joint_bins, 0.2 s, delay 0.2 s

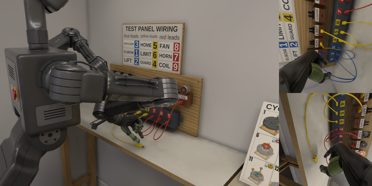R joints 81 11 -120 123 23 -108 74, 391 -72 46, 37 -60 -71, 86 52 0, 16, tips 15 25 124, 16 69 125, 6 44 74, -10 40 66, -21 39 59. L joints 116 39 -123 135 51 -101 74, 418 256 196, 6 69 -72, -100 9 0, 16, tips 15 -25 125, 15 -69 126, 6 -43 74, -10 -41 66, -21 -39 60. Torso joints 410. Base. Camera -157 -803 509, 57 77 -27, 80 -59 1

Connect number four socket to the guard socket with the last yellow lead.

123 126 125 122 123 129 131 42 128 128 128 128 128 128 128 128 128 128 128 128 128 128 128 128 128 128 128 128 128 128 42 128 128 128 128 128 128 128 128 128 128 128 128 128 128 128 128 128 128 128
